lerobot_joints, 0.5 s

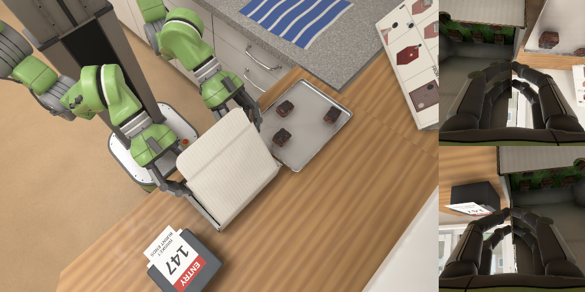R joints -19 -4 32 106 134 101 75, 603 -89 128, 79 -1 -61, 4 100 4, 0, tips 18 -8 146, 18 5 146, -18 7 147, -18 -6 146. L joints -17 -2 28 110 134 103 73, 602 102 129, 79 1 -62, -5 100 -4, 0, tips 18 5 146, 18 -9 146, -18 -7 147, -18 6 146. Torso joints 720. Base. Camera 771 -126 652, -33 26 -91, 69 72 -4
{"right_j1.pos": -18.8, "right_j2.pos": -4.3, "right_j3.pos": 32.0, "right_j4.pos": 106.4, "right_j5.pos": 133.5, "right_j6.pos": 101.0, "right_j7.pos": 75.4, "right_grip.pos": 0, "right_thumb_x.pos": 18.3, "right_thumb_y.pos": -7.9, "right_thumb_z.pos": 145.9, "right_index_x.pos": 18.4, "right_index_y.pos": 5.5, "right_index_z.pos": 146.2, "right_middle_x.pos": -18.4, "right_middle_y.pos": 7.2, "right_middle_z.pos": 146.7, "right_ring_x.pos": -18.4, "right_ring_y.pos": -6.1, "right_ring_z.pos": 146.5, "left_j1.pos": -16.9, "left_j2.pos": -2.3, "left_j3.pos": 27.9, "left_j4.pos": 109.9, "left_j5.pos": 133.9, "left_j6.pos": 102.7, "left_j7.pos": 73.4, "left_grip.pos": 0, "left_thumb_x.pos": 18.4, "left_thumb_y.pos": 4.6, "left_thumb_z.pos": 146.4, "left_index_x.pos": 18.4, "left_index_y.pos": -8.7, "left_index_z.pos": 146.3, "left_middle_x.pos": -18.4, "left_middle_y.pos": -7.2, "left_middle_z.pos": 147.3, "left_ring_x.pos": -18.4, "left_ring_y.pos": 6.1, "left_ring_z.pos": 146.2, "t1.pos": 720.4, "forward.pos": 0.0, "left.pos": 0.0, "turn_left.pos": 0.0}

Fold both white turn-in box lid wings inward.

{"right_j1.pos": -19.3, "right_j2.pos": -6.9, "right_j3.pos": 29.1, "right_j4.pos": 109.4, "right_j5.pos": 136.0, "right_j6.pos": 92.8, "right_j7.pos": 79.6, "right_grip.pos": 0, "right_thumb_x.pos": 18.4, "right_thumb_y.pos": -3.4, "right_thumb_z.pos": 142.3, "right_index_x.pos": 18.4, "right_index_y.pos": -1.6, "right_index_z.pos": 141.2, "right_middle_x.pos": -18.4, "right_middle_y.pos": -3.4, "right_middle_z.pos": 140.1, "right_ring_x.pos": -18.4, "right_ring_y.pos": 2.8, "right_ring_z.pos": 140.8, "left_j1.pos": -17.5, "left_j2.pos": -5.1, "left_j3.pos": 24.8, "left_j4.pos": 112.9, "left_j5.pos": 136.6, "left_j6.pos": 93.9, "left_j7.pos": 78.2, "left_grip.pos": 0, "left_thumb_x.pos": 18.4, "left_thumb_y.pos": -9.8, "left_thumb_z.pos": 139.2, "left_index_x.pos": 18.4, "left_index_y.pos": 10.3, "left_index_z.pos": 136.8, "left_middle_x.pos": -18.4, "left_middle_y.pos": 15.3, "left_middle_z.pos": 135.4, "left_ring_x.pos": -18.4, "left_ring_y.pos": -12.7, "left_ring_z.pos": 136.3, "t1.pos": 720.4, "forward.pos": 0.0, "left.pos": 0.0, "turn_left.pos": 0.0}
